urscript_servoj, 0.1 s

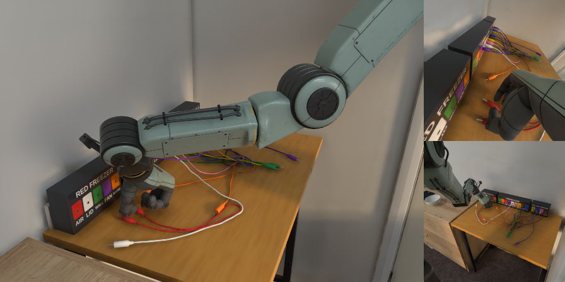R joints -40 34 52 -30 -99 141, 607 282 9, 29 10 -95, -11 -99 -13, 7, tips 22 37 129, 24 75 130, 8 52 89, -13 48 80. Torso joints 701. Camera 131 798 494, 44 -80 -41, -88 -48 0
servoj([-0.7008, 0.5886, 0.9163, -0.5315, -1.7208, 2.4678])
rq_move(239)
set_thumb([0.022, 0.037, 0.129])
set_index([0.024, 0.075, 0.130])
set_middle([0.008, 0.052, 0.089])
set_ring([-0.013, 0.048, 0.080])
set_torso([0.701])

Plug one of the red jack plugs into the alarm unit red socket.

servoj([-0.7009, 0.5918, 0.8868, -0.5283, -1.6960, 2.4808])
set_thumb([0.022, 0.037, 0.128])
set_index([0.023, 0.075, 0.130])
